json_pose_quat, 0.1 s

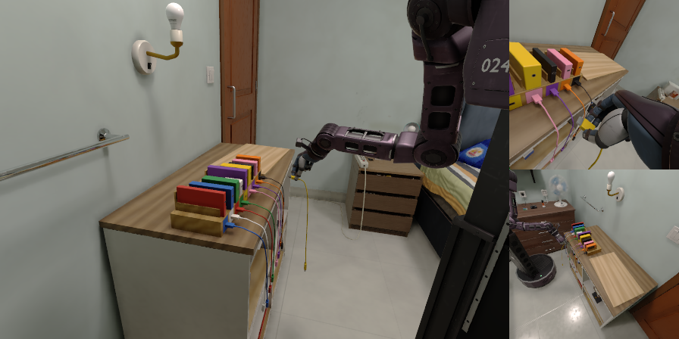R 112 -551 879, 29 -8 -95, -25 -97 0, 11, tips 13 28 104, 20 51 105, 5 51 105, -8 36 47, -18 35 43. Base. Camera 521 219 1214, -30 -89 -34, -95 31 3
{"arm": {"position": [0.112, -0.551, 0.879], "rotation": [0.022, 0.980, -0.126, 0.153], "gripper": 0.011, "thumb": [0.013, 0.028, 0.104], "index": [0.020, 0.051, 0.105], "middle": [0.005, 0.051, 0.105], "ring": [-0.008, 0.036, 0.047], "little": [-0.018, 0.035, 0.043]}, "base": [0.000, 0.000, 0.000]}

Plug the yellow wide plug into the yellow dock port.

{"arm": {"position": [0.112, -0.553, 0.877], "rotation": [0.020, 0.980, -0.126, 0.153], "gripper": 0.000, "thumb": [0.015, 0.049, 0.096], "index": [0.018, 0.039, 0.101], "middle": [0.005, 0.042, 0.101], "ring": [-0.008, 0.036, 0.046]}}
